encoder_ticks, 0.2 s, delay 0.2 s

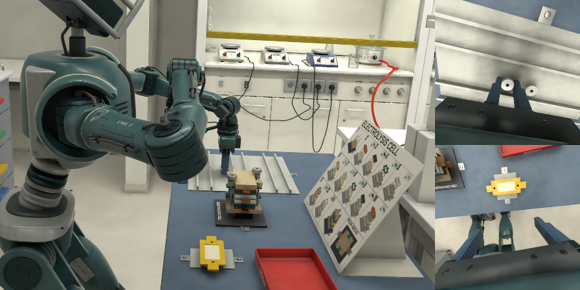R joints 94 61 -68 143 112 -103 86, 256 -202 216, -1 0 -100, 0 -100 0, 110. L joints 70 61 -81 95 -100 82 27, 463 338 22, -1 0 -100, 12 99 0, 24. Torso joints 374. Base. Camera 128 -1343 619, 17 94 -29, 99 -16 5
3121,2737,1269,3679,3328,874,3026,110,2845,2741,1123,3134,910,2984,2359,24,374,0,0,2048

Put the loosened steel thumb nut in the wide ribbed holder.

3121,2735,1269,3678,3327,873,3026,110,2838,2740,1120,3132,903,2975,2360,42,374,0,0,2048
